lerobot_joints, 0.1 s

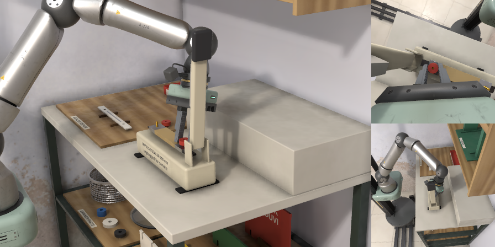R joints -19 39 -63 91 16 79 108, 466 -241 100, -31 -15 -94, -45 89 0, 26. Torso joints 392. Base. Camera -122 -1436 645, 41 84 -36, 89 -46 -4
{"j1.pos": -18.9, "j2.pos": 39.2, "j3.pos": -63.3, "j4.pos": 90.5, "j5.pos": 16.2, "j6.pos": 78.6, "j7.pos": 108.2, "grip.pos": 24, "t1.pos": 391.5, "forward.pos": 0.0, "left.pos": 0.0, "turn_left.pos": 0.0}

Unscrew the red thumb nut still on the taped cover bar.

{"j1.pos": -21.0, "j2.pos": 35.8, "j3.pos": -61.7, "j4.pos": 93.9, "j5.pos": 12.0, "j6.pos": 72.6, "j7.pos": 98.9, "grip.pos": 17, "t1.pos": 391.5, "forward.pos": 0.1, "left.pos": 0.0, "turn_left.pos": 0.0}
